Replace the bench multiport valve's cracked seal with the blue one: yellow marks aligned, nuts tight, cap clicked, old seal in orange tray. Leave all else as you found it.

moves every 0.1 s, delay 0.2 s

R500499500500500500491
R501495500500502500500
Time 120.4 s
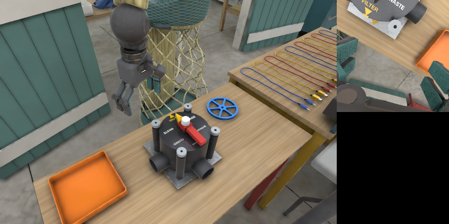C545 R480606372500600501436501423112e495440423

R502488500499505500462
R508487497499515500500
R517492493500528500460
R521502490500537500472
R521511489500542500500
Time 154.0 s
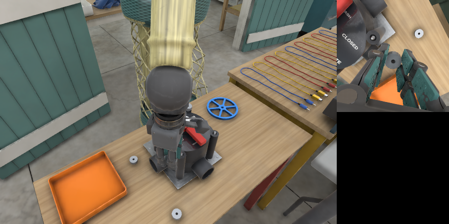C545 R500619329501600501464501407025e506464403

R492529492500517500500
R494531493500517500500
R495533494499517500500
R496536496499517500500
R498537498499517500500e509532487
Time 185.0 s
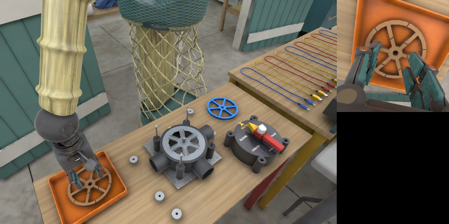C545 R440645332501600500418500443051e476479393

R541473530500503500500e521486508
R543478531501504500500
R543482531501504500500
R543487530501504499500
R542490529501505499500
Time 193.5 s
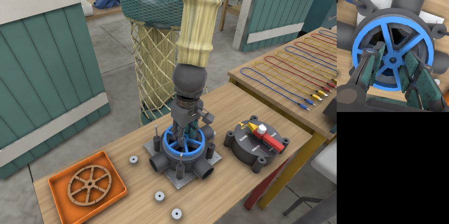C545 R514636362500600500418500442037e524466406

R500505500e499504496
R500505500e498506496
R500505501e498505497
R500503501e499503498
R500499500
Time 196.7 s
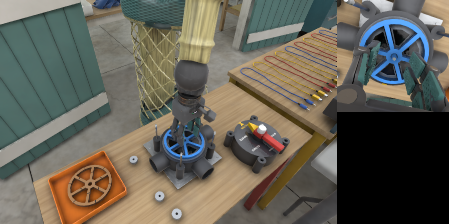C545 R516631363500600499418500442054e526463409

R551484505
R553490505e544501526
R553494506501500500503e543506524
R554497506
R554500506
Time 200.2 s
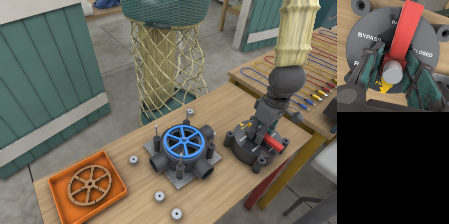C545 R579641368500600500418500442039e573479428

R500492501
R500482501e501488510
R499467500e499478516
R496454500e495471519
R491447500e491466521
R486447499e487465521
R479449498e483466517
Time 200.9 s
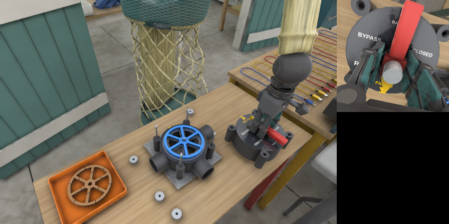C545 R578630368500600500418500442039e572471434

R472453498e480467514
R464458497e476470509
R458465496e473474504
R454473495e471479499
R450481495e470482495
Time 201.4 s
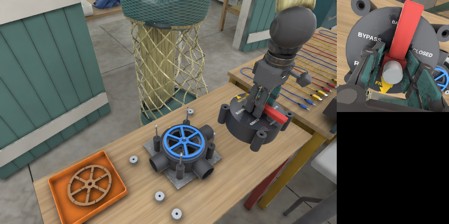C545 R568607367500600500419500442039e562453442

R448488496e469486490
R447492496e468489487
R446499496e467494483
R448503495e467497481
R453508496e470501480
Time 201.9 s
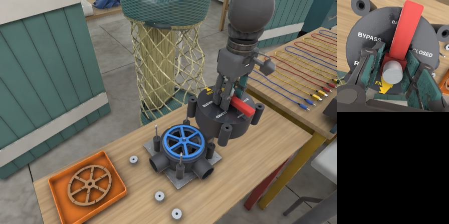C545 R539597365500600500419500442039e545444438

R460509496e473503482
R472509498e481505485
R483508500e489505489
R493504501
hold
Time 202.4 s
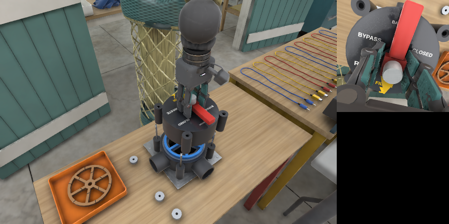C545 R516602362500600500419500442039e529444428

hold
hold
hold
hold
R500498501
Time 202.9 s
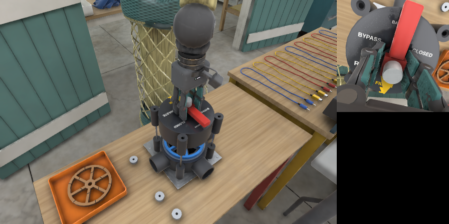C545 R514604362500600500419500442039e528445426

R500499502
R500501502
R500503501
R500504501
R501503501
R501500501499500500500
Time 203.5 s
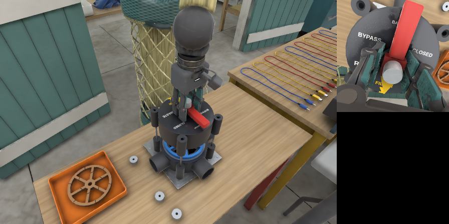C545 R514605362500600500419500442039e527446425

hold
R500497502
hold
R500497501
hold
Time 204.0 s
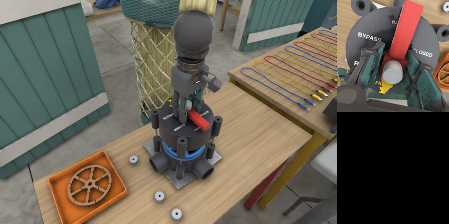C545 R514607362500600499419500442039e527446424

R500501501
R500508501
R500515501
R500520500
R500521500
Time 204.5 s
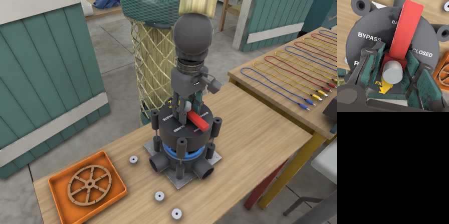C545 R514608362500600499418500442039e527448423

R500519501
R500515501
R500509501
R500506501
R500505501
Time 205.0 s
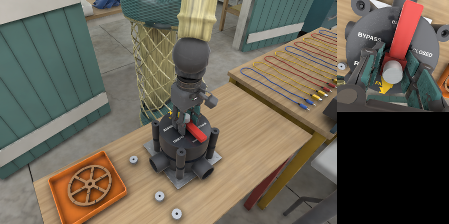C545 R514621362500600500418500442039e524455415

R500505501500500500523
hold
hold
hold
hold
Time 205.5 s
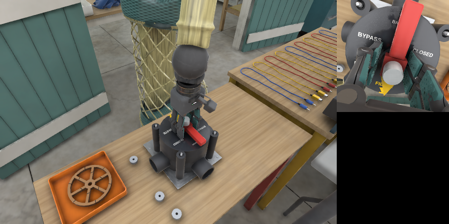C545 R514624362500600499418500442058e524457412

hold
R500490501
R500479501e510488515
R501467501501500501500e512481522
R501462503501500501497e509477525
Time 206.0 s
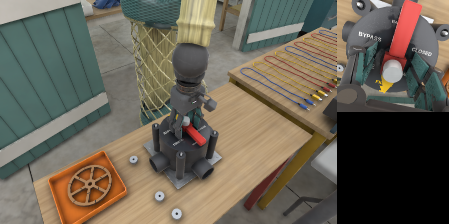C545 R514622362500600499418500442062e524456413

R502468509500499500500e505478524
R503480518500498500494e503482521
R507491532500498500500
R510498544500497500496
R511505550500495500500
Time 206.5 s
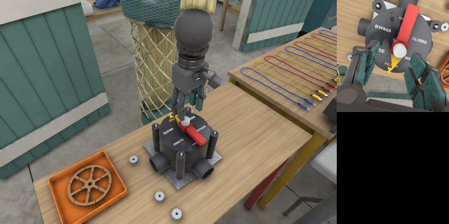C545 R515607368500600500420500441056e527445425

R511510551500494500496
R510518549501494500500
R510524545501494500500
R509531541501494500497
R508536538501494500500
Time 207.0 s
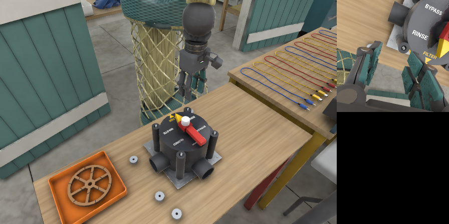C545 R521613394500600499426500433048e525440431

R507542531500494500500
R505546524500495500500
R503548517500496500500
R502546511500496499500
R502537507500497499500e490539468
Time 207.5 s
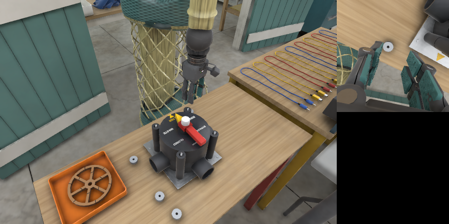C545 R524635411499600500433499426045e522454415

R501525503500498500500e493527479
R500512501500499500500e495513490
Re496504497
hold
hold
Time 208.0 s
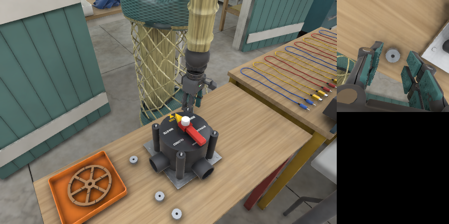C545 R525649413499600500436499423045e520472401

R500505500
R500510500500500499500
R500512500
R500512500
R500511500
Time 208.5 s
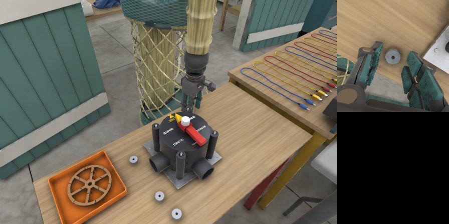C545 R525652413500600500436500423045e518474399

R500509501
R500505501
hold
hold
R501499501501500500472
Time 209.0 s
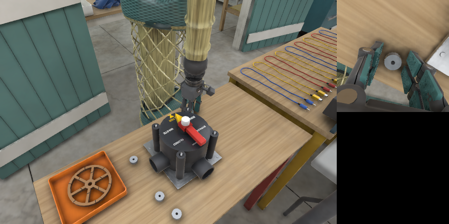C545 R525657413500600500436500423045e517480395

hold
hold
hold
hold
R500500500
